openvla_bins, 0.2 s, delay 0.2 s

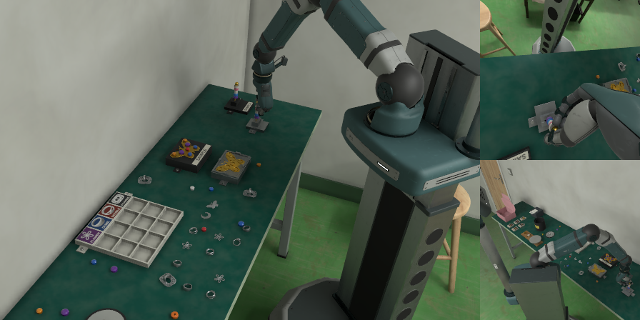R 72 -187 1907, -20 28 94, 17 95 -25, 8, tips 13 15 126, 19 37 110, 5 39 108. Base. Camera 1083, 6 -80 -60

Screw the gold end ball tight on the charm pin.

124 128 128 125 175 164 9 128 128 128 128 128 128 128 128 128 128 128 128
